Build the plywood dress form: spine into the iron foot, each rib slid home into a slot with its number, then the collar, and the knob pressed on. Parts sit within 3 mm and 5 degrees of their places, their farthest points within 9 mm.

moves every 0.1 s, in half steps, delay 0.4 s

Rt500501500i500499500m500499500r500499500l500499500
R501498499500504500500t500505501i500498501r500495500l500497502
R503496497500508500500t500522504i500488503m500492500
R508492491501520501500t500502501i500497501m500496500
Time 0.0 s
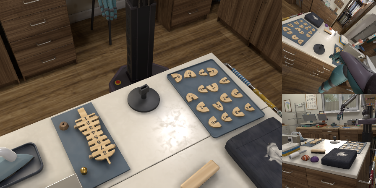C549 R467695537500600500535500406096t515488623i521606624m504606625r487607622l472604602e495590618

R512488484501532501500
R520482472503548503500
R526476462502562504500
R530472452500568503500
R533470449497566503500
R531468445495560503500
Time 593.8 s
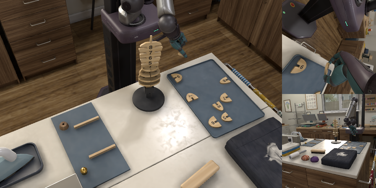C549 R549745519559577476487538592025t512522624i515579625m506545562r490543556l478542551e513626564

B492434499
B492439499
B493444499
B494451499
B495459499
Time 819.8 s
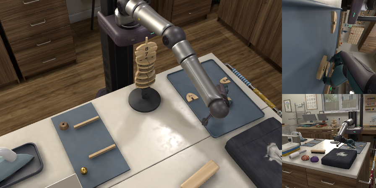C549 R600768472572558537455500589030t513517624i514581625m507543570r490540562l479539556e535704500

hold
R497496503
R497484503m500501498r500501499l500501498
R496468507500502500500
R494452516500506500500
R491442537503512500500t500512498r499501499
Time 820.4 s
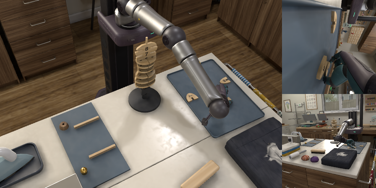C549 R600768472572558537455500589030t513517624i514581625m507544565r490540558l479541553e535704500

R488436562501520501500
R481432587504528501500
R472428606504532501500e477320571
R463424622504536501500e462322581
R455420634506538500500e451330593
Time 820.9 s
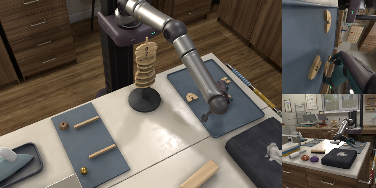C549 R600764473573558536456500590030t515517624i515580625m507545563r490541557l478542551e536695502

R447418640506538500500e442340604
R440418645504534498500
R431418643504532498500
R424418639503526497500
R417420632501522496500t502512499i500487499r500501499
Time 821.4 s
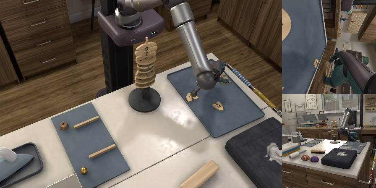C549 R596749492579558520477498597030t514517624i515580625m507545563r490542556l478542551e532661515

R409422622498516496500
R409430607498510496500
R414438590498506496500
R429452568498502496500
R446466545497498497500
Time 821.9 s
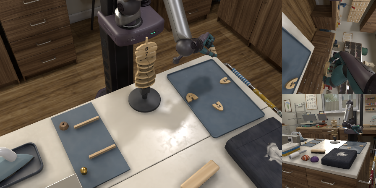C549 R584733518583556504498496600030t514517624i515580625m507545563r490542556l478542551e517635537

R465478527
R480488514
hold
hold
Rt500512498
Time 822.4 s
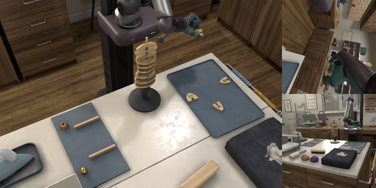C549 R569722534585553498503498600031t515516625i514579625m507545563r490543556l478542551e500624556

hold
hold
hold
hold
R497500500
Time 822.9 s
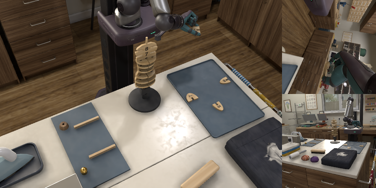C549 R567720536585553499502499600031t515516625i514579625m507545563r490543556l478542551e498623558

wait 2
B500498500
B500492500
B500483500
B500473500
B500463500
Rt499512498i502488499 B501455500
B501449500
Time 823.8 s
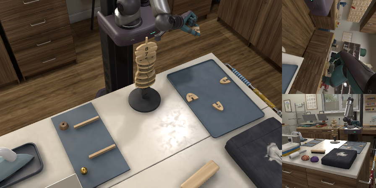C549 R566721536584554499502499600031t514516624i514579625m507545563r490543556l478542551e497624558

B501443500
B500437501
B500433501
B500430500
B501428500
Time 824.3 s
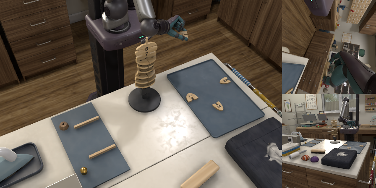C549 R549720525585553499502499600030t513517624i515580625m507545563r490543556l478542551e480624548

Rt502512498 B501427500
B501427500
B501429500
B501432501
B500437501
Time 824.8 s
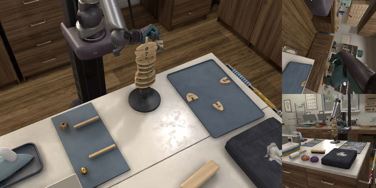C549 R519720508585553499502499600030t513517624i515580625m507545563r490543556l478542551e450624530

B500442500
B500448500
B501455500
B501463500
B500472500
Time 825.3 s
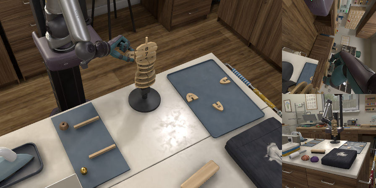C549 R488720489585553500501499600030t513517624i515580625m507545563r490543556l478542551e419624512

Rt502512499 B500481500
B500490500
hold
hold
hold
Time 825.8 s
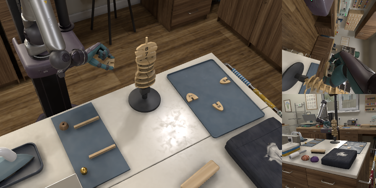C549 R468720478585553500501499600030t513517624i515580625m507545563r490543556l478542551e400624500

hold
hold
R501494496496502502500
R508488488492502506500
R520468469484498512500
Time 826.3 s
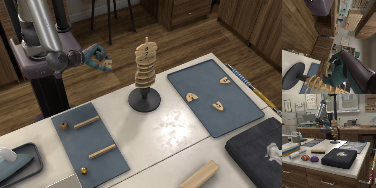C549 R467721477585553499501499600030t514517625i515580625m507545563r490543556l478542551e398624499

R530448452481490515500
R540428431484472512500
R545416422492454506500
R550416426503440500500
R553424440511434497500
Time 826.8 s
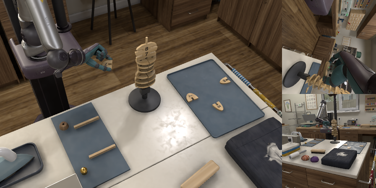C549 R468719475583556497502502600030t514517625i515580625m507545563r490543556l478542551e396623501

R559440464515440495500
R563456484517450496500
R558472501514466496500
R547484510
R530490511
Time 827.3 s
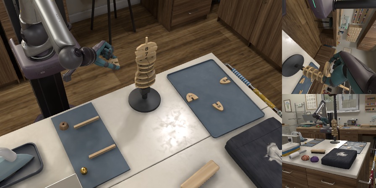C549 R475706464579559513478507597030t514517625i515580625m507545563r490543556l478542551e404626492

hold
hold
hold
hold
R503500503
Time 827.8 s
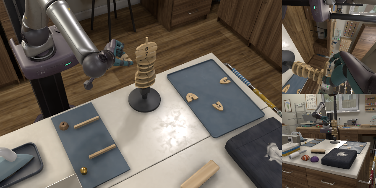C549 R486699462573556539453500588030t514517625i515580625m507545563r490543556l478542551e415633482

R509500505501502499500
R517500508
R520498510501502499500
R520498510
R520498510500502500500
R518498510
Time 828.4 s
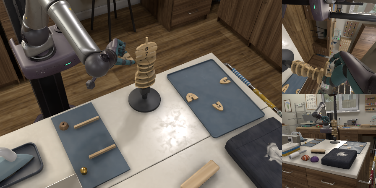C549 R488699463573555540453500588030t514517625i515580625m507545563r490543556l478542551e415633482

R516496509499502501500
R512496508497500503500
R510496507
hold
hold
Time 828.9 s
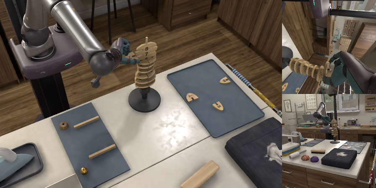C549 R493699465574555539454499589030t514517625i515580625m507545563r490543556l478542551e417633482

hold
hold
hold
hold
Rt501509499i500490499
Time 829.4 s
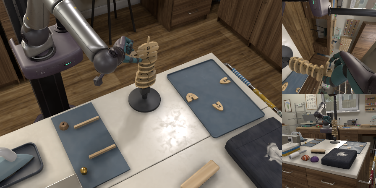C549 R495698466573556539454500589030t514517625i515580625m507545563r490543556l478542551e417634482

Rt501503500i500497500
Rt500499500i500501500
Rt499497500i500503500
Rt499495500i500505500
Rt500490500i500508500m500499505r500498504l500499504
R496498502t500493500i500504500m500498507r500499503l500499503
Rt501496500m500499507r500498506l501498505
Ri500499500m500500506r500499504l500500503
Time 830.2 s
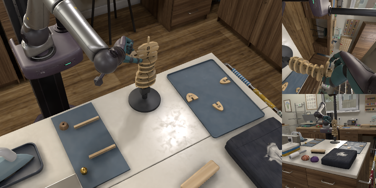C549 R495698466573556539454500589033t515515625i515581625m507545563r490543556l478542551e418634482

Ri500499500l500500503
R494498500t500493500i500507500m500501503r500500502l500500502
R487498496t500481498i500516499r500500502
R474496490t500483498i500516498r500500502l501500501
R451494480501504501500r500500502l501500501
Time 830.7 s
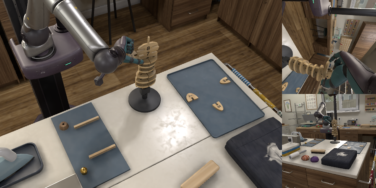C549 R495698466573556539454500589044t515506625i515588626m507543571r490540562l478540556e418634482

R428494470503508503500r500500502
R413496465509522508500l500499501
R406500464515536513500i500501500
R403504464522552520500
R403508464527562524500
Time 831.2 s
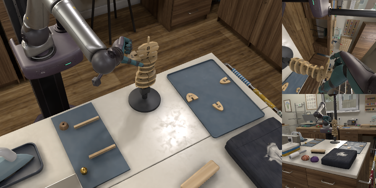C549 R492698465573556538454500589071t515489623i515604624m507544574r490540565l479540558e416633482

R402510463531568525500
R403510464534572522500
R405510466538572521500
R407508465539572519500
R407508465542572516500
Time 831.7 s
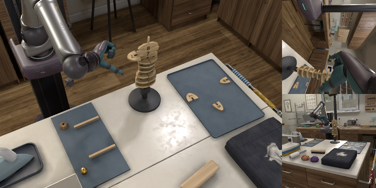C549 R478698458576559528473489596072t515488623i515606624m507544574r490540566l478539559e408629485

R407508465542570513500
R407508465544570510500
R410508465546570509500
R410508465547570505500
R410508465547568502500
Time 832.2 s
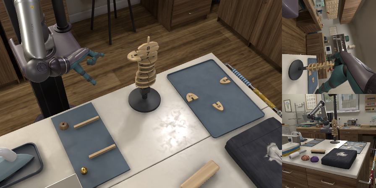C549 R460701450575566507521466592072t515488623i515606624m507544574r490540566l478539559e399626491

R409508464548568497500
R409506464549568496500
R407506463551568492500
R407506463550566489500
R407506463549566485500
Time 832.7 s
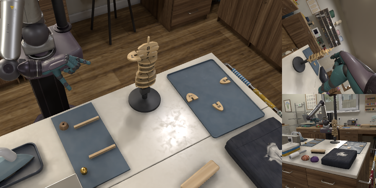C549 R441703442570571493562444554072t515488623i515606624m507544574r490540566l478539559e394624494

R407506463549564482500
R406506464547564478500
R406506464547564472500
R405506463545564468500
R403506464545562465500
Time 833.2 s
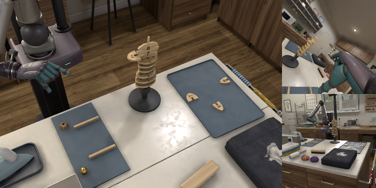C549 R423704434569571485571430502072t515488623i515606624m507544574r490540566l478539559e391624494

R402504463542562462500
R402504463539560460500
R402502463537560455500
R402502463534560453500
R403502464533558449500
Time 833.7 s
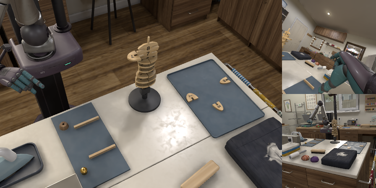C549 R408705427573564477552426457072t515488623i515606624m507544574r490540566l478539559e388625489

R402502466527558446500
R402500466524556443500e485516463
R400500464521556441500
R402498463518554438500
R402498463514554437500
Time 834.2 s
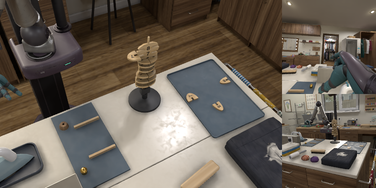C549 R387705419578549460502434425072t515488623i515606624m507544574r490540566l478539559e385627483

R403496464509552436500
R405496466504550436500
R415494469500544441500
R428496473499538448500
R445496480498528460500
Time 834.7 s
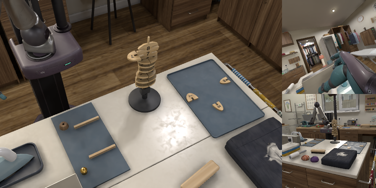C549 R370704412575528440457452424072t515488623i515606624m507544574r490540566l478539559e381630476

R461496487498520472500
hold
hold
hold
hold
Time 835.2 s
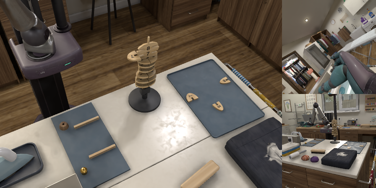C549 R352702404559501419421480442072t515488623i515606624m507544574r490540566l478539559e378632473

hold
hold
hold
R501500501
R503500503
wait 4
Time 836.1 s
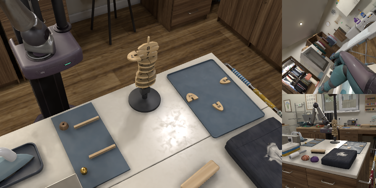C549 R349702403554497416417486447072t515488623i515606624m507544574r490540566l478539559e378632473

B500502500
B500506500
B500513500
B500521500
B500528500
B500535500
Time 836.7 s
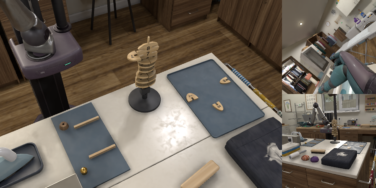C549 R350702403554497416417486447072t515488623i515606624m507544574r490540566l478539559e378632473

B500540501
B500546501
B500552501
B500557500
B500561500
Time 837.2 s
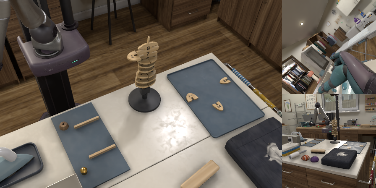C549 R359702409554497416417486446072t515488623i515606624m507544574r490540566l478539559e388632479

B500565500
B500569501
B500571501
B500573501
B500575500
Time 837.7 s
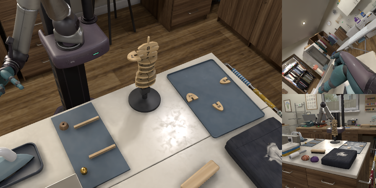C549 R381702421555497416417486446072t515488623i515606624m507544574r490540566l478539559e412632493

B500576500
B500576500
B500575501
B500574501
B500572501
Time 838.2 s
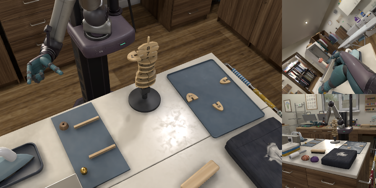C549 R416702441555497416417486446072t515488623i515606624m507544574r490540566l478539559e445632511

B500570500
B500566500
B500562500
B500558501
B500553501
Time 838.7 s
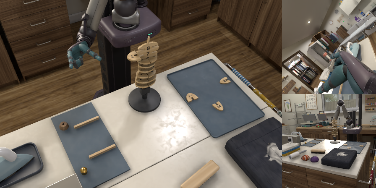C549 R450702461555497417417486446072t515488623i515606624m507544574r490540566l478539559e479632531

B500548501
B500542500
B500536500
B500529500
B500522500
